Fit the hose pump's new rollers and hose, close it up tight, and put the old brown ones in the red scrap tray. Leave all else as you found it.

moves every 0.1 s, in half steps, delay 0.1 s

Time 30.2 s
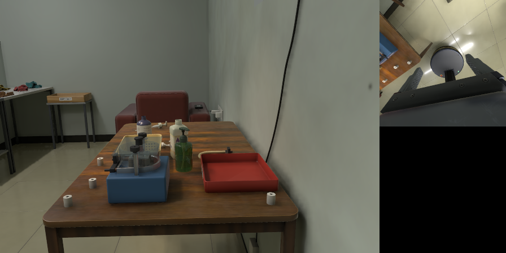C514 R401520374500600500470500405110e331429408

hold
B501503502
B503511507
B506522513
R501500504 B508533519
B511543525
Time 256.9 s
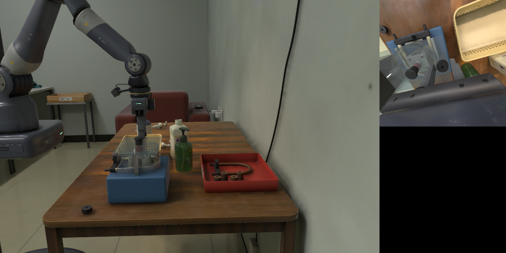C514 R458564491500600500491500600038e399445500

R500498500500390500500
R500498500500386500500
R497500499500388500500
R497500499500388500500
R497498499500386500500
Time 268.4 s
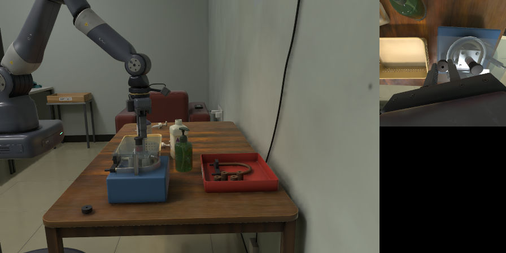C514 R458564491500600500525500403026e399445500

R498498501500612500500
R498498501500614500500
R498498501500614500500
R498498501500616500500
R498498501500614500500
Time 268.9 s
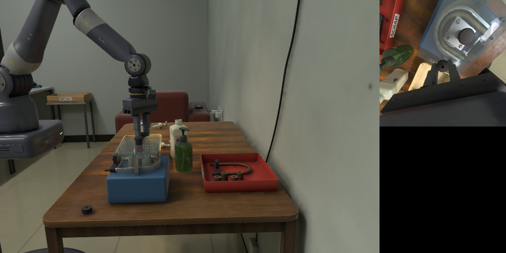C514 R458564491500600500428500431026e399445500

R498498501500612500500
R498498501500612500500
R498498501500614500500
R498498501500614500500
R498498501500614500500
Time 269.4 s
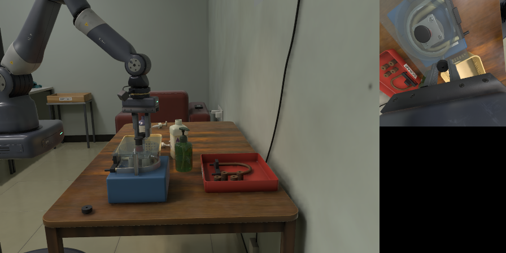C514 R458564491500600500404500528026e399445500

R498498501500614500500
R498498501500614500500
R498498501500614500500
R498498501500608500500
R498498501500566500500
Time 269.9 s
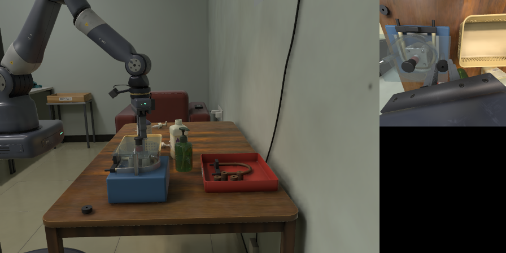C514 R458564491500600500477500597026e399445500

R498498501500526500500
hold
hold
R498498501500498500512
hold
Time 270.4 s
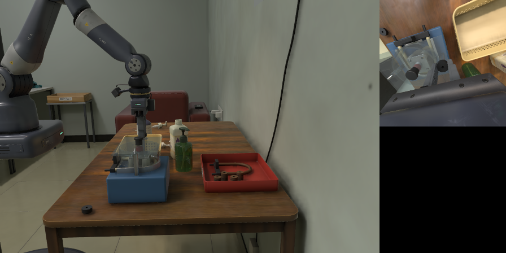C514 R458564491500600500498500600026e399445500

hold
R499500498
R499500498500492500500
R499500498500452500500
R497498499500408500500
